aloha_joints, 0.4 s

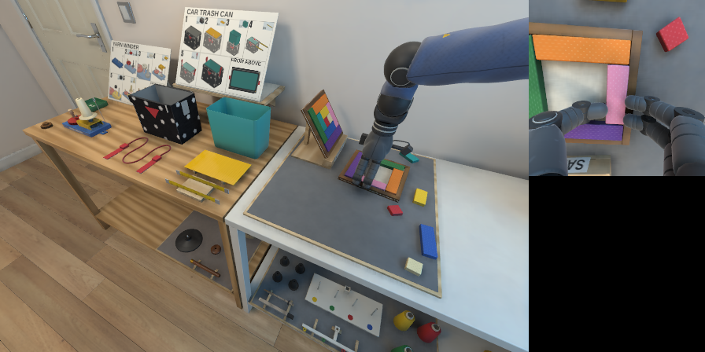R joints 116 24 -119 102 -68 19 0, 764 -84 26, -1 0 -100, -97 24 1, 23, tips 0 -25 159, 15 21 160, -15 21 161. Torso joints 467. Base. Camera 135 25 530, 70 26 -66, 35 -94 0
[2.021, 0.423, -2.079, 1.789, -1.179, 0.337, 0.001, 0.15, 0.000, -0.025, 0.159, 0.015, 0.021, 0.160, -0.015, 0.021, 0.161, 0.467, 0.000, 0.000, 0.000]

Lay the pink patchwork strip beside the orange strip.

[2.045, 0.440, -2.060, 1.804, -1.205, 0.358, 0.041, 0.25, 0.000, -0.034, 0.159, 0.015, 0.031, 0.160, -0.015, 0.031, 0.161, 0.467, 0.000, 0.000, 0.000]
